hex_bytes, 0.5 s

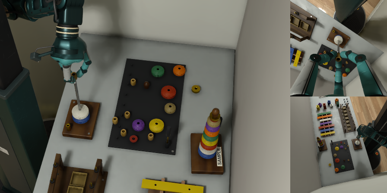R -200 1090 877, 0 100 0, 12 0 99, 13, tips 0 -14 153, 12 7 153, -14 8 152. Base. Camera 1332, 1 81 59, 100 -1 0

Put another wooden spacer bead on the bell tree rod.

7FE7DCA664FB8087FFFFF800800800800800800800800800800800800
